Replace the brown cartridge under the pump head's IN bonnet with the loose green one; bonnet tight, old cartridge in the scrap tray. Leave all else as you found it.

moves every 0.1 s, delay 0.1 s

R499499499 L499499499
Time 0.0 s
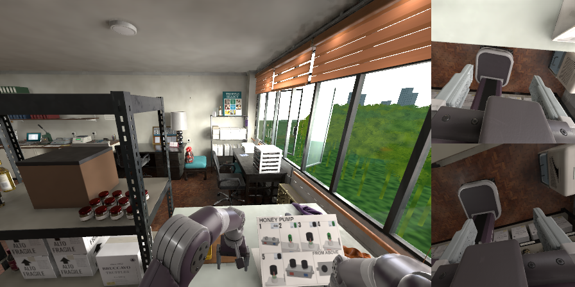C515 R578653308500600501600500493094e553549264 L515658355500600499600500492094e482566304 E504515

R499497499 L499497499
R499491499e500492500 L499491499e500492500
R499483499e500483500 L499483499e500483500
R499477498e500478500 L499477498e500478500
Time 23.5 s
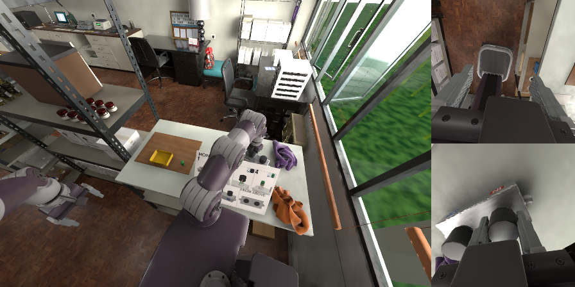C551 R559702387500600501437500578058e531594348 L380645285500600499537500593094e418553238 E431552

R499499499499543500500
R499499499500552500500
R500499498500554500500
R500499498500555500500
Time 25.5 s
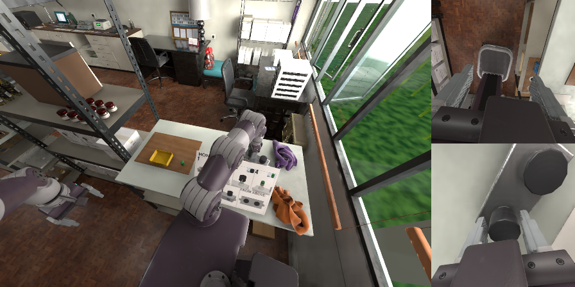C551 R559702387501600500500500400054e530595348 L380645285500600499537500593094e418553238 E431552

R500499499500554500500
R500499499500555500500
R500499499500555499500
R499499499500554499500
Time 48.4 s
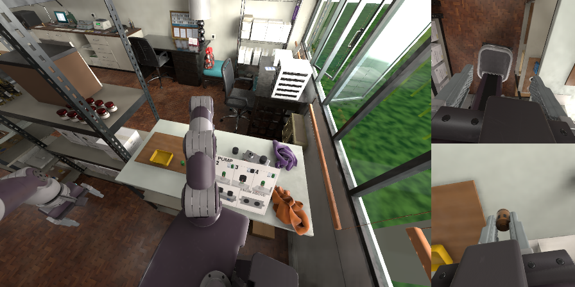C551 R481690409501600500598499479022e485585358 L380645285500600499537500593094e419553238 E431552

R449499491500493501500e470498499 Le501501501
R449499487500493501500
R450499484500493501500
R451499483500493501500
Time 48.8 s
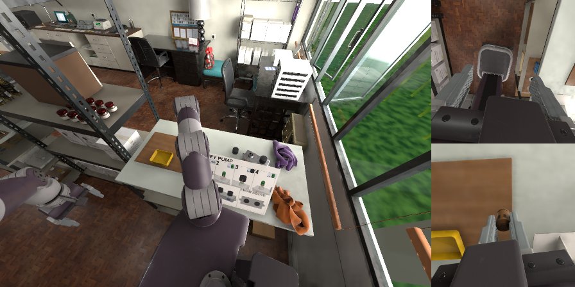C551 R459690406501600500599499489022e471585357 L380645285501600499537500593094e419553238 E431552

R451499483500494501500
R451499483500494501500
R450498484500493500500
R450498484500493500500
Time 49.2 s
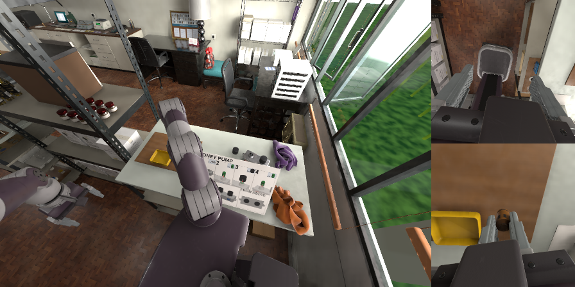C551 R437690399501600500600499499022e459585353 L380645285501600499537500593094e419553238 E431552

R451499483500493501500
R452500483500493501500
R454502484500493501500
R461506486500493501500
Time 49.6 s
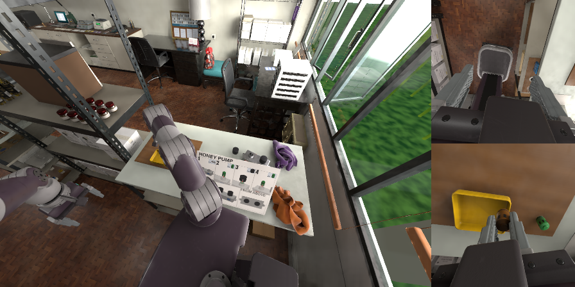C551 R415690392501600500600499509022e446588348 L380645285501600499537500593094e419553238 E431552

R470510489500494501500
R482513494500496501500
R492513496
R498508498501499501500
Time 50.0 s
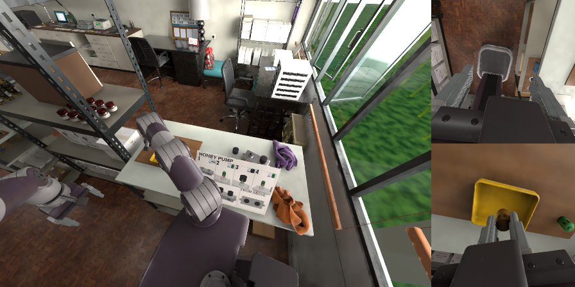C551 R404696389501600500599500517022e438597345 L380645285501600499537500593094e420553238 E431552

hold
hold
hold
hold
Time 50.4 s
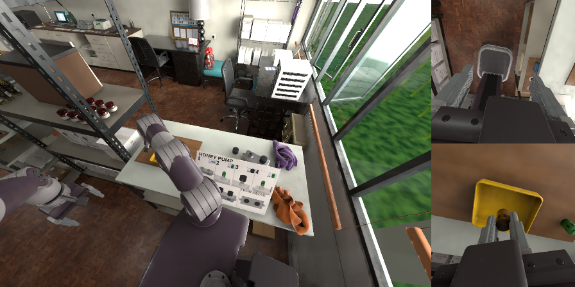C551 R403697389500600501598500517022e438597345 L380645285501600499537500593094e419553238 E431552

R501499499
R502499499
hold
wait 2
R501506497
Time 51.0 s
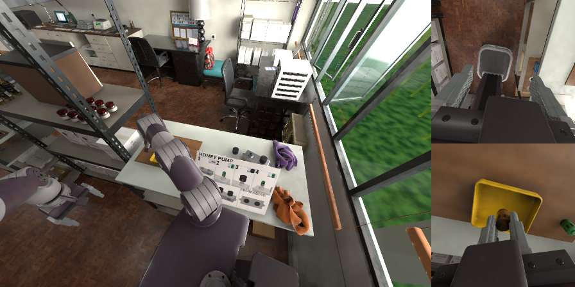C551 R404697389500600501598500517022e438597345 L380645285501600499537500593094e419553238 E431552

R501513496
R501518496500500500500
R501518496
R501516495
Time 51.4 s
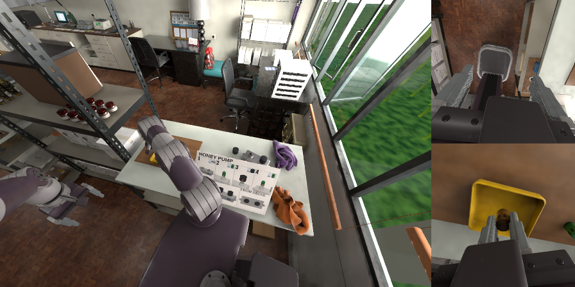C551 R404703388500600500598500517022e437603346 L380645285501600499537500593094e419553238 E431552

R501512496
R501507497
R501503498
hold
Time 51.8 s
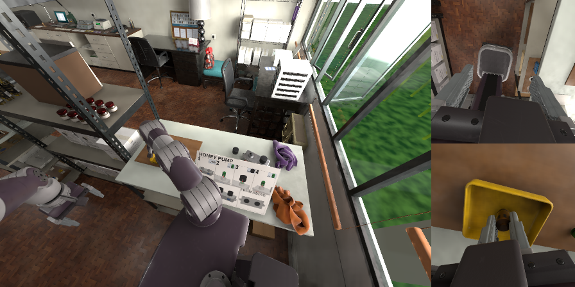C551 R404708387500600500598500517022e437606346 L380645285501600499537500593094e419553238 E431552

hold
R501500499500500500514
hold
hold
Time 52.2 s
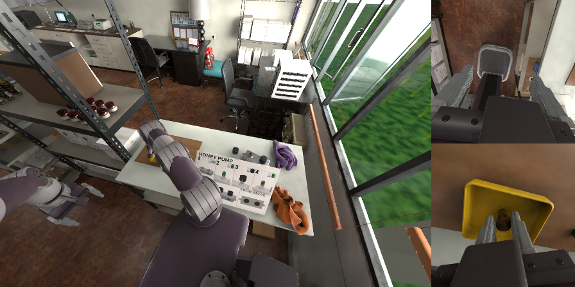C551 R404709387500600500598500517036e437606346 L380645285501600499537500593094e419553238 E431552

hold
R501496498
R501486498
R504477497500500500510
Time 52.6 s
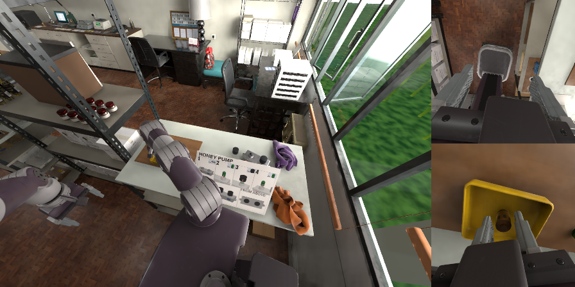C551 R404708387500600500598500517036e437604345 L380645285501600499537500593094e419553238 E431552

R517478493
R532484488
R543491486
R547496484
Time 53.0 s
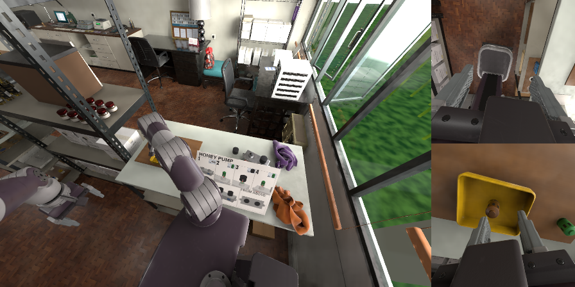C551 R411701385500600501598500518046e441594345 L380645285501600499537500593094e420553238 E431552

R547498484
R545499485
R539499487
R532499488
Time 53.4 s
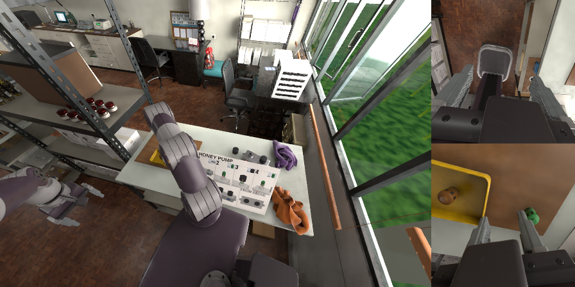C551 R430700378499600501598501518046e450584346 L380645285501600499537500593094e419553238 E431552

R525499491
R518499493
R510499496
hold
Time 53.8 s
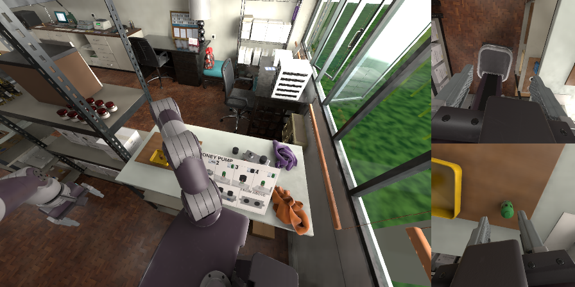C551 R441700375500600501598500518046e455580347 L380645285501600499537500593094e419553238 E431552

hold
hold
hold
R501509499
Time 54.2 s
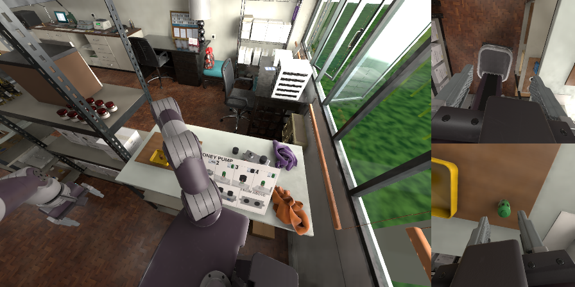C551 R442700375500600500598500518046e456580347 L380645285501600499537500593094e419553238 E431552

R502519500
R502521501
R501517501
R501511499
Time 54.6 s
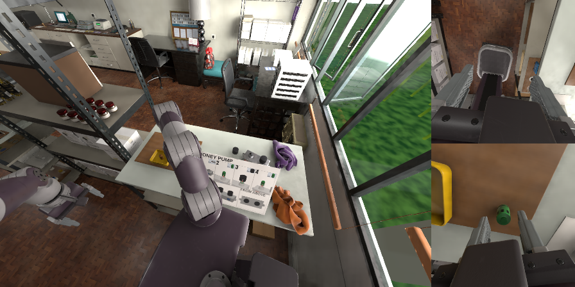C551 R443707375500600500598500518046e455586349 L380645285501600499537500593094e419553238 E431552

R501504498
R501500499
hold
hold
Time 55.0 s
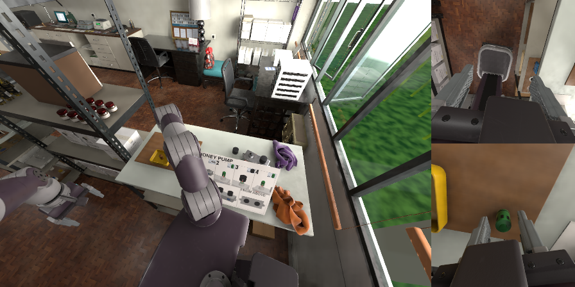C551 R443710375500600500598500518046e455589350 L380645285501600499537500593094e419553238 E431552

hold
R500499499500500500460
R501499499500500500460
R501498498500500500460
R501498498500500500477
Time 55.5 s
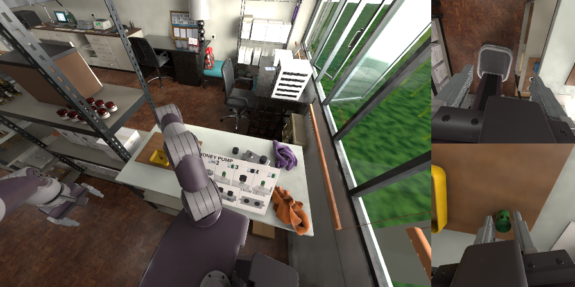C551 R443710375500600500598500518023e455589350 L380645285501600499537500593094e419553238 E431552

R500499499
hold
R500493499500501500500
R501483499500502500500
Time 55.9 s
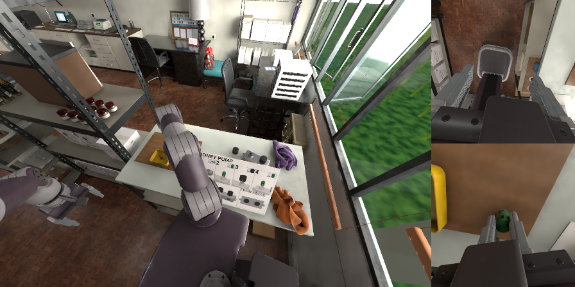C551 R443710375500600500598500518022e455589350 L380645285501600499537500593094e419553238 E431552

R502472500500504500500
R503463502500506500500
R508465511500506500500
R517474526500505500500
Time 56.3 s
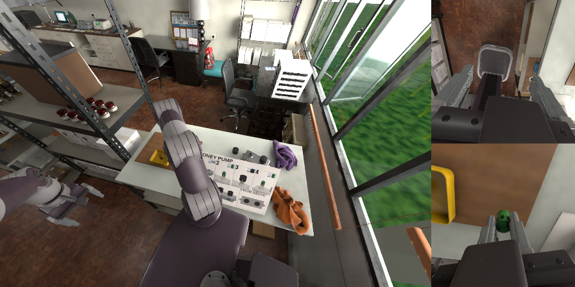C551 R444697377500600501599500511024e458578347 L380645285501600499537500593094e419553238 E431552

R524484537500504500500
R527493542500504499500
R528498543500503499500
R530500542500503500500
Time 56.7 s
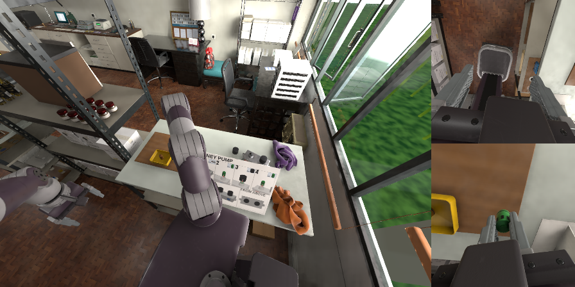C551 R454692393500600500600500504022e467581353 L380645285501600499537500593094e419553238 E431552

R533499537501503500500
R538499532501503500500
R544499522501504500500
R550500512501507499500
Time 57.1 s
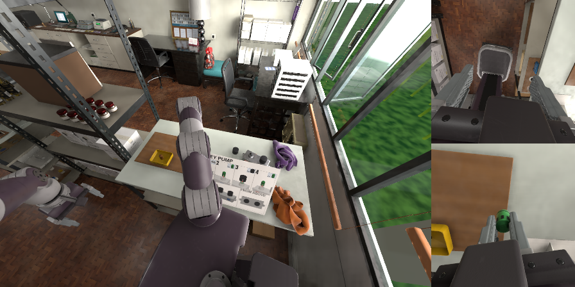C551 R469692408500600499600500500022e478587359 L380645285501600500537500593094e419553238 E431552

R552499501501509499500
R551499491500509500500
R550499485500509500500
R550499483500508499500
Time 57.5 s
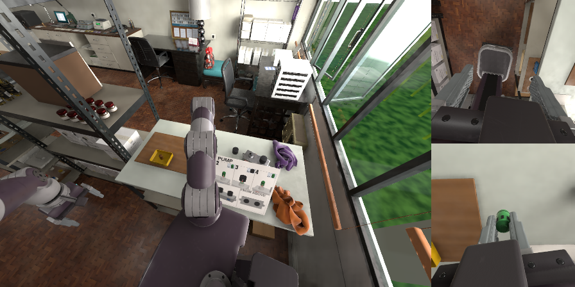C551 R491692408499600500599501487022e491586358 L380645285501600499537500593094e419553238 E431552

R550499483500508499500
R550499483500508499500
R550499483500508499500
R550499483500508499500
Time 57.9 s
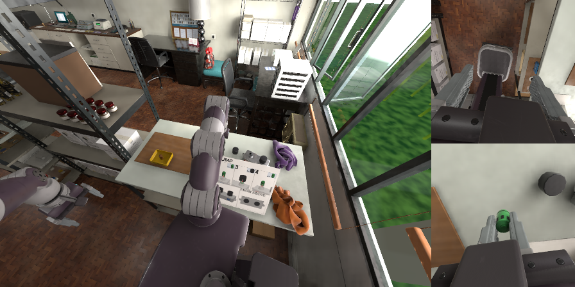C551 R512692401500600501597500475022e504583355 L380645285501600499537500593094e418553238 E431552

R549500483500509500500
R549500483500508500500
R550500483499508499500
R549499483499508499500
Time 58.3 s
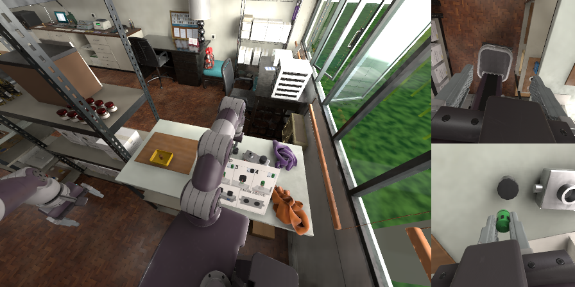C551 R534692395499600501593501463022e517584351 L380645285501600499537500593094e418553238 E431552

R546499485500508499500
R541499487500507499500
R533500488500505500500
R525499491500504500500
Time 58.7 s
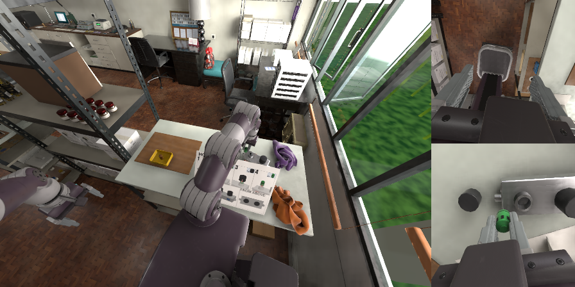C551 R551692389500600500589500454022e525586348 L380644285501600500537500593094e418553238 E431552

R516499494500503499500
R508499497
R503499498
hold
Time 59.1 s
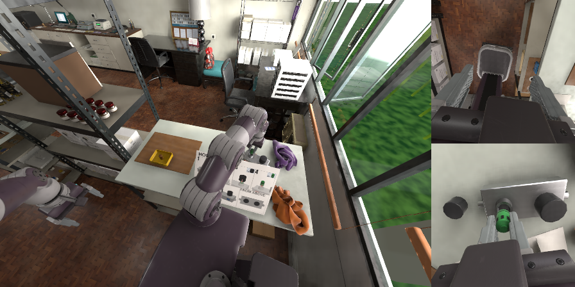C551 R559692387500600500587500450022e529588346 L380644285500600499537500593094e418553238 E431552

hold
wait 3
R499499499
hold
hold
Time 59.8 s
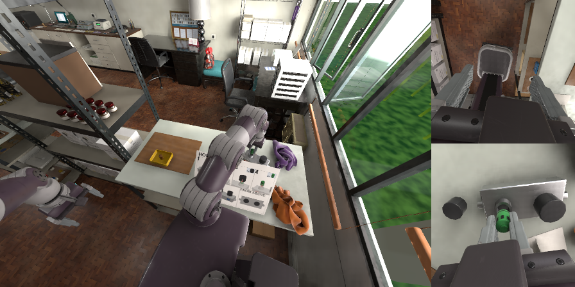C551 R559692387500600500587500450022e529587346 L380644285500600499537500593094e418553238 E431552

hold
R500500499
R500502499
R500503498
R499504498
R499504499
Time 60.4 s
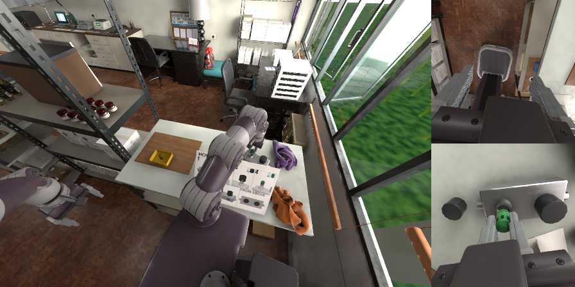C551 R559693387500600500587500450022e529588346 L380644285500600499537500593094e418553238 E431552

R500504499
R500504499
R500504499
R500504499
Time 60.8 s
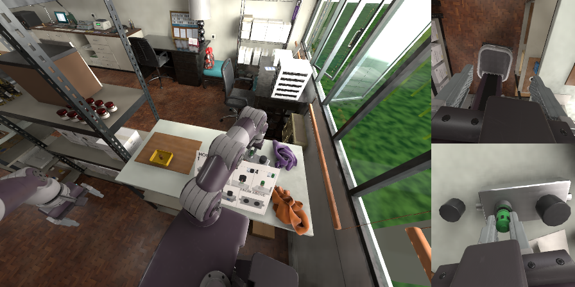C551 R559696386500600500587500450022e530590346 L380644285500600499537500593094e418553238 E431552

R500504499
R500505499
R500505499
R500504499
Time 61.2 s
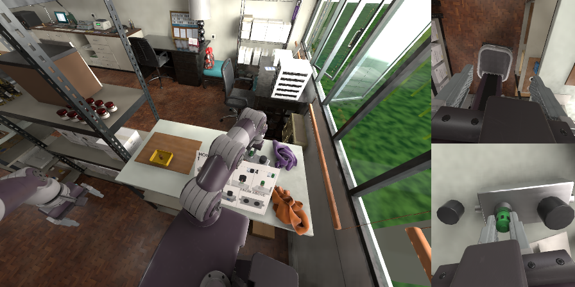C551 R559699387500600500587500450022e530593347 L380644285500600499537500593094e418553238 E431552

R499504499
R499504499
R500504498
R500503498
